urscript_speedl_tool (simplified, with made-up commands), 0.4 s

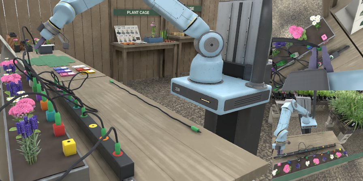R -422 129 1027, -67 73 -10, -15 0 99, 10. Base. Camera 352, 0 30 95, 100 0 0

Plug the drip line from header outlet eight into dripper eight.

speedl(in_tool([0.011, 0.044, 0.158, 0.04, 0.11, -0.02]), a=5)
rq_move(255)
set_base([0.000, 0.000, 0.000])
